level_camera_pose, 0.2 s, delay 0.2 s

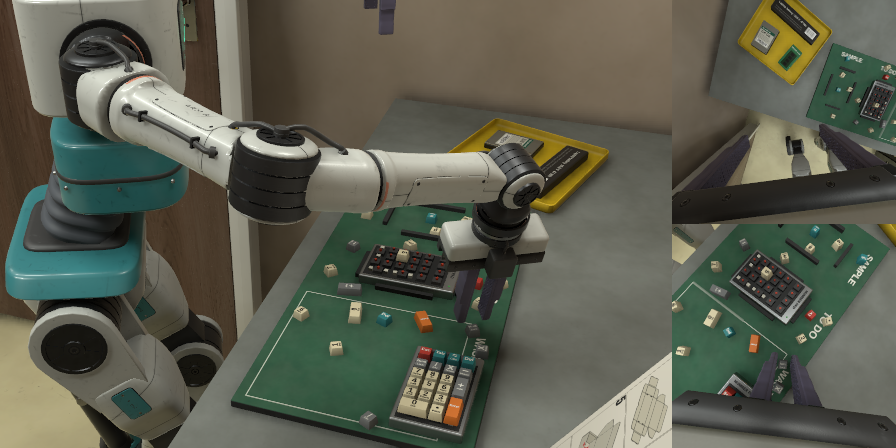R 196 732 947, -6 96 26, 98 0 20, 24. L 77 480 1460, 0 100 0, 15 0 -99, 128. Base. Camera 1580, 0 53 85, 100 -1 0
R549683487494596526598500520024 L519620615500600500515500401128 B500500500

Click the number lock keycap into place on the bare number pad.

R549684487495597526598500520024
